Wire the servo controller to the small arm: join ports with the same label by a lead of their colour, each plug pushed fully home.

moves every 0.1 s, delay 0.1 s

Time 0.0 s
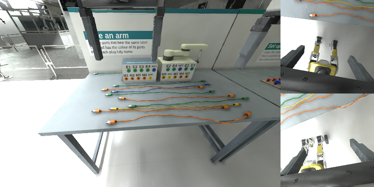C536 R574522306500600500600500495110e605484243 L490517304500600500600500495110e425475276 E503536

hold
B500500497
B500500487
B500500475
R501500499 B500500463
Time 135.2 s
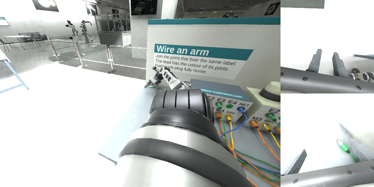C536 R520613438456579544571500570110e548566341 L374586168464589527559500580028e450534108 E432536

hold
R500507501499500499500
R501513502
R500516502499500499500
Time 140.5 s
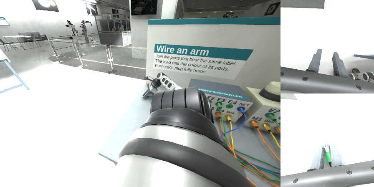C536 R505622405441581500500500600016e553572335 L374586168464589527559500580028e450534108 E432536

hold
hold
hold
R505500501500499497500
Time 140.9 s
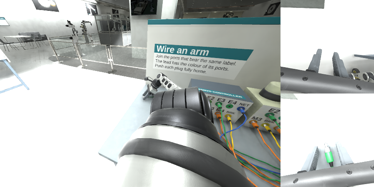C536 R505623405441581500499500600044e552573335 L374586168464589527559500580028e450534108 E432536

R510500501500498494500
R511500500500498493500
R510500500500498493500
R506500500
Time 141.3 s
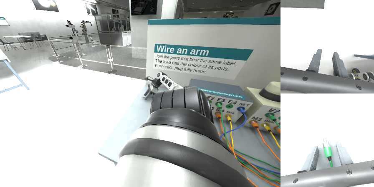C536 R509623405448585498497500600044e553571336 L374586168464589527559500580028e450534108 E432536

hold
hold
hold
R499501500500498499480
R499501500500496498460
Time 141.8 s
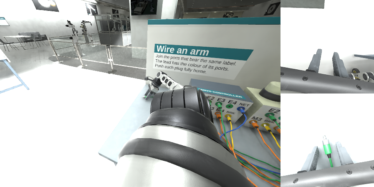C536 R510623405450586498496500600044e553570336 L374586168464589527559500580028e450534108 E432536

R499500500500497499471
hold
R500500500
hold
hold
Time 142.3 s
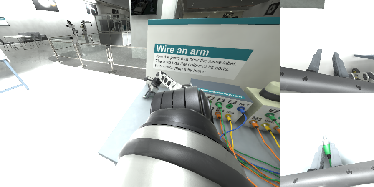C536 R510623405451587496492500600016e552569337 L374586168464589527559500580028e450534108 E432536

R493496499
R486491497e502495502
R478485495e501495503
R472481493
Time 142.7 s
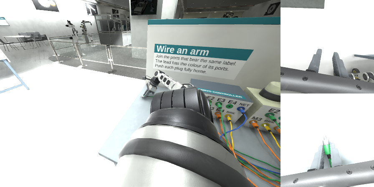C536 R506621404451587496492500600016e553568337 L374586168464589527559500580028e450534108 E432536

R464478490
R458478487500499500500
R455481483
R454484480
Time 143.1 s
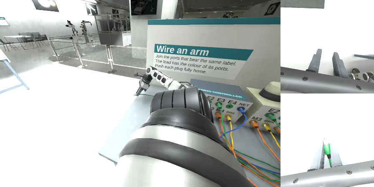C536 R489612400452587496492500600016e552567339 L374586168464589527559500580028e450534108 E432536

R454486479
R454486480500501501500e490491510
R453486480500502501500
R454486479
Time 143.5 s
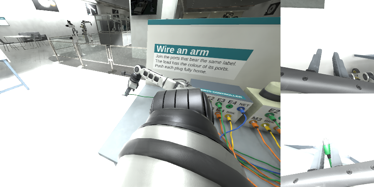C536 R469605391451587497493500600016e548565342 L374586168464589527559500580028e450534108 E432536

R455486477500501501500
R455487476500502501500
R457488474499502501500
R458488471
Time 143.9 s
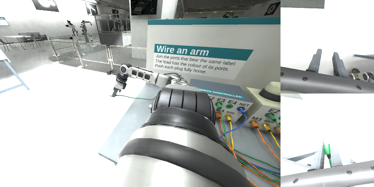C536 R449600380451587498495500600016e541559347 L374586168464589527559500580028e450534108 E432536

R460489468500501501500
R462490465500502501500
R465491462500502501500
R467491460500501501500
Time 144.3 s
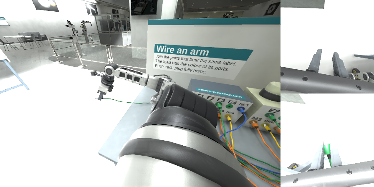C536 R432595366450586499498500600016e529563349 L374586168464589527559500580028e450534108 E432536

R471493457500501501500
R474494456500502501500
R479496460
R484497465
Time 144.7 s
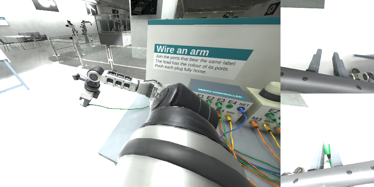C536 R419592347448586500500500600016e517569348 L374586168464589527559500580028e450534108 E432536

R489498473499501501500
R492499481
R496499491500500500500
R499500498
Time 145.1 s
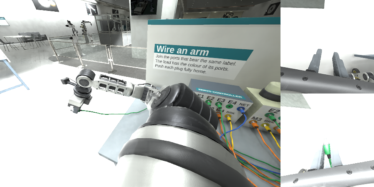C536 R414591337448585500501500600016e510572345 L374586168464589527559500580028e450534108 E432536

hold
hold
R497499495
R493498490500501501500
R490496485500502501500
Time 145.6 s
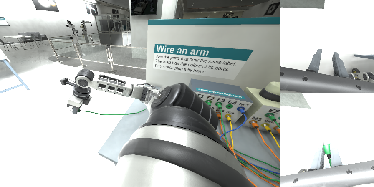C536 R414591336448586500501500600016e508573345 L374586168464589527559500580028e449534108 E432536

R489495482500502501500
R487494478500502501500
R486493474500502502500
R485492467501503502500
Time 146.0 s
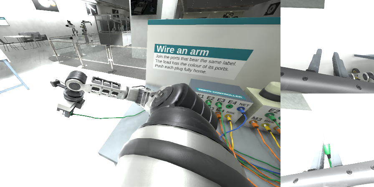C536 R409589328447585502504500600016e501575343 L374586168464589527559500580028e450534108 E432536

R485490461501504502500
R486488458500504502500
R488489458500503502500
R490489458500503502500
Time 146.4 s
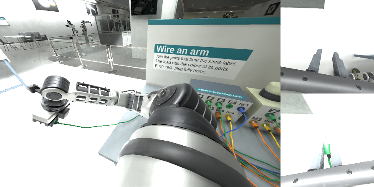C536 R403585312445583505509500600016e489577336 L374587168464589527559500580028e450534108 E432536

R492488457500504502500
R493488457500504503500
R494488457500503503500
R495488457500503502500
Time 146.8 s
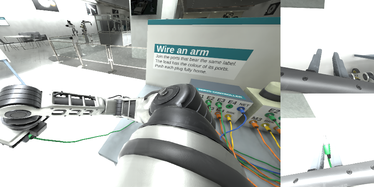C536 R399580294442581509515500599016e475577327 L374586168464589527559500580028e450534108 E432536

R496489458500504502500
R497491464500503502500
R498492472500502501500
R499494480500502501500
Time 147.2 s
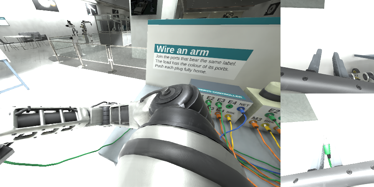C536 R397575276440579512520500598016e464576315 L374587169464589527559500580028e450534108 E432536

R499496486
R500498492
hold
hold
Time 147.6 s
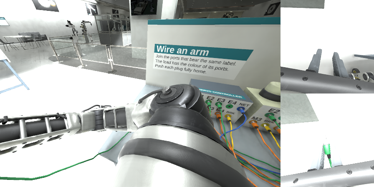C536 R396574269439578513522500598016e460575310 L374587168464589527559500580028e450534108 E432536

hold
E507500
E527502
E556503
E589505
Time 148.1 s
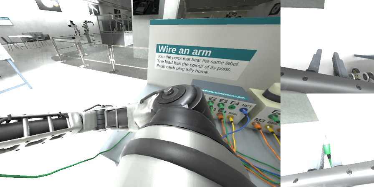C536 R398573273440578515525500597016e463575311 L372586173465589528562500578028e446534110 E434536

E618507
E638508
E648508
E646508
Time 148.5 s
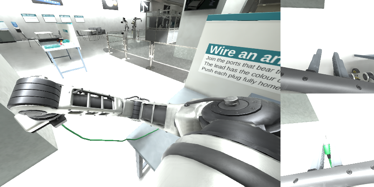C538 R427573312452578540565500576016e502574318 L360586233480589541590500543028e399533144 E460538

E634507
E611506
E579505
E545503
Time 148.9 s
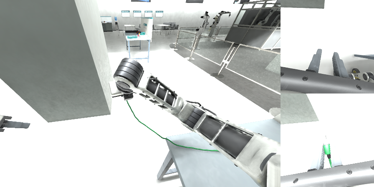C539 R486572338483578560596500527016e552574300 L386585310507589545599500485028e368533215 E494539

hold
hold
hold
hold
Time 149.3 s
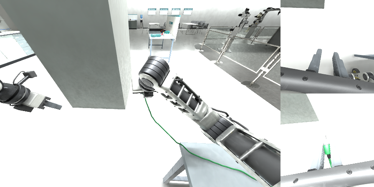C540 R503572338492578562599500512016e562574291 L400585326514589543595500470028e368533235 E503540

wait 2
B498500500
B492500500
B482500500
B471500500
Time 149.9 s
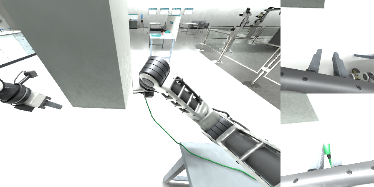C540 R503572338493579561599500512016e562573290 L400585326514589543595500470028e368533235 E503540

B461500500
B452500500
B445500500
B439500500
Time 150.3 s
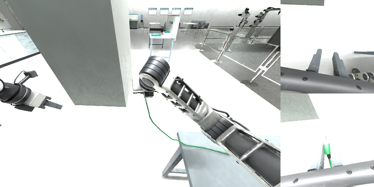C540 R503572338493579561599500512016e562573291 L400585327514589543595500470028e368533235 E503540

B436500501
B434500501
B435500500
B437500500
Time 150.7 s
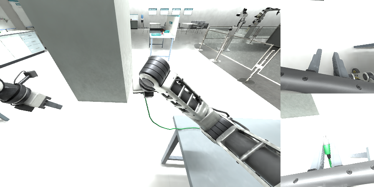C540 R503572338493578562599500512016e562574291 L400585327514589543595500470028e368533235 E503540

B441500500
R500500501 B446500500
B453500500
B463500500
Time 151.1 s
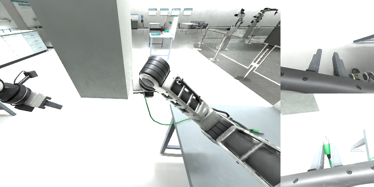C540 R503572338493578562599500511016e562574291 L400585327514589543595500470028e368533235 E503540

B473500500
B484500500
B494500500
B500500496
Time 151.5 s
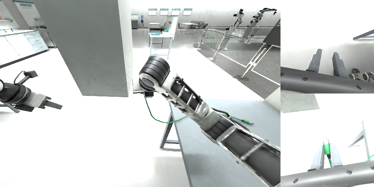C540 R503572338493578562599500511016e562573291 L400585327514589543595500470028e368533236 E503540

B501500490
B500500483
B499500477
R501500500 L501500500 B499500470
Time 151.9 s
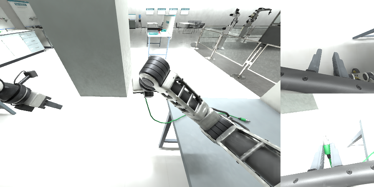C540 R503572338493578562599500511016e562573291 L400585327514589543595500470028e368533235 E503540

L501500501 B500500463
B500500457
B500500452
B500500446
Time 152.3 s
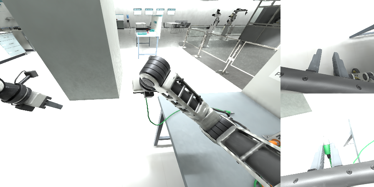C540 R503572338493578562599500512016e562573291 L400585327514589543595500470028e368533235 E503540

B500500441
R501500500 B500500437
R501500500500501500500 L501500500 B500500433
B500500428
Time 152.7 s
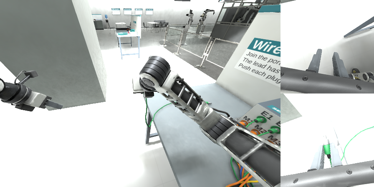C540 R503572338493578562599500512016e562574291 L400585327514589543595500470028e368533236 E503540

B500500425
B500500422
L500500500 B500500420
B500500418
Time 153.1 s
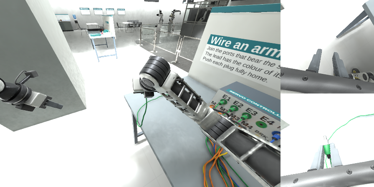C540 R503572338493578562599501511016e562574291 L401585327514589543595500470028e368533236 E503540

B500500417
B500500416
B500500416
B500500416
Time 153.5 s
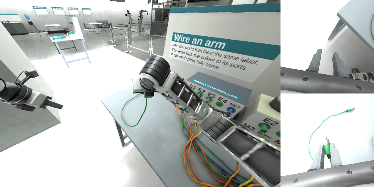C540 R503572338493578562599501511016e562574291 L401585327514589543595500470028e368533236 E503540

R500500499500500499500 B500500417
B500500419
B500500421
B500500423
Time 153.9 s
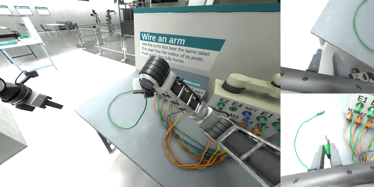C540 R503572338493578562599500511016e562573291 L401585327514589543595500470028e368533236 E503540

B500500426
B500500430
B500500434
B500500439
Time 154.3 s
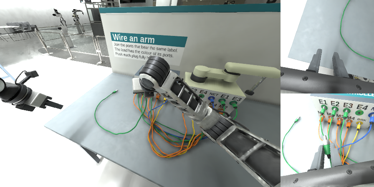C540 R503572338493578562599500511016e562573291 L401585327514589543595500470028e368533236 E503540

B500500444
B500500449
B500500454
L499500500 B500500460
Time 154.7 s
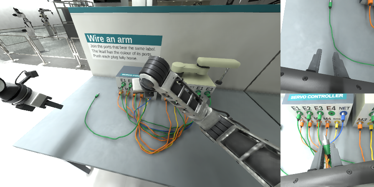C540 R503572338493578562599500511016e562573291 L401585327514589543595500470028e368533236 E503540

R499500500 B500500466
L499500499 B500500472
B500500479
B500500486
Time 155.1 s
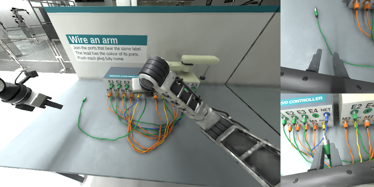C540 R503572338494579562599500511016e562573291 L400585327514589543595500470028e368533236 E503540

R499499500 L499500499 B500500493
hold
L500500500
hold
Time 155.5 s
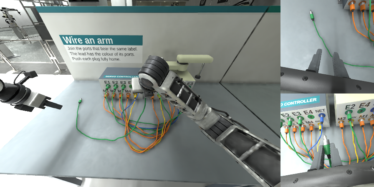C540 R503572338494578562599500511016e562573291 L400585327514589543595500470028e368533235 E503540

hold
hold
L498505508500498500500
L496510518500495500500
L493517530500491500500
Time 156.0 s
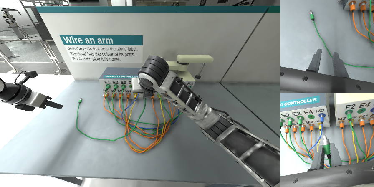C540 R503572338494578562599500511016e562573291 L400586328513589543596500471028e368533237 E503540

L491522538500489500500
L489525542500488500500
L489525543500487500500
L489525543500487501500
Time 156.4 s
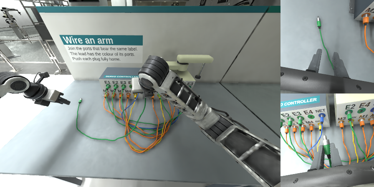C540 R503572338494578562599500511016e562573291 L396595343507589545599499486028e369536251 E503540

L490525543501487501500
L490525542501487500500
L489523541501488500500e521511539
L491519534500490501500
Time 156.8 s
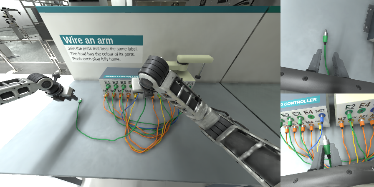C540 R503572338494578562599500511016e562573291 L392606362498589545600499505028e376542268 E503540

L494513524500493501500
L497507512501496500500
L498502504501498500500
hold
